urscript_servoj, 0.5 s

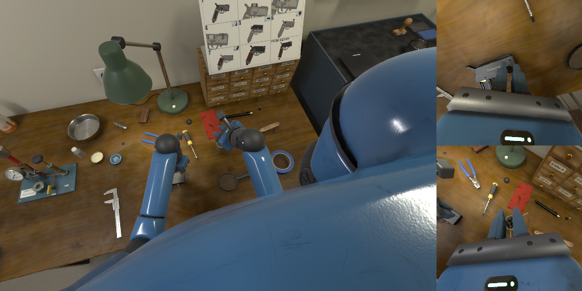R joints 9 -23 135 12 -69 143, 435 -228 205, 69 8 -72, 37 -89 26, 19. L joints -36 10 90 0 -101 167, 420 -31 79, 0 0 -100, -75 -66 0, 15. Torso joints 727. Base. Head -29 63. Camera 86 -31 872, 40 -22 -89, -48 -88 0
servoj([0.1508, -0.3990, 2.3488, 0.2010, -1.2017, 2.4986]) # right
rq_move(203) # right
servoj([-0.6261, 0.1789, 1.5774, 0.0019, -1.7552, 2.9184]) # left
rq_move(215) # left
set_torso([0.727])
set_base([0.000, 0.000, 0.0000])
set_head([-0.5051, 1.0981])

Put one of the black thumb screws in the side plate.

servoj([0.1491, -0.3992, 2.3487, 0.2001, -1.2011, 2.5006]) # right
servoj([-0.6310, 0.1762, 1.5213, 0.0023, -1.6958, 2.9234]) # left
rq_move(228) # left
set_head([-0.5040, 1.0980])
